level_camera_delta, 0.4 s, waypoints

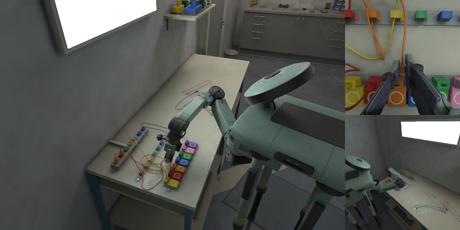R -32 902 881, -21 97 9, 38 -1 93, 10. Base. Camera 1810, 0 57 82, 100 1 0

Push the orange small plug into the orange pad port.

R508510494500500500498 B500500500
